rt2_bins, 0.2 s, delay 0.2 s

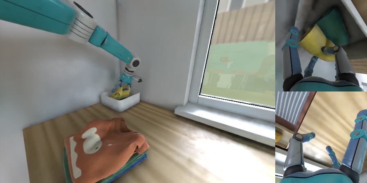R 361 -256 147, -1 1 -100, 20 98 0, 45, tips 0 -30 123, 96 0 109, 0 29 123, -93 0 111. L 591 535 105, 2 49 -87, -6 -87 -49, 7, tips 0 10 120, 76 0 122, 0 -11 120, -75 0 122. Base. Head 38 18. Camera 151 58 295, 75 59 -31, 62 -79 0

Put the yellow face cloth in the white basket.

0 128 128 128 128 128 128 163 128 128 128 128 128 128 128 128 128 128 128 128 128 128 125 127 127 127 255 128 128 128 128 128 128 128 128 128 128 128 128 128 128 128 128 128
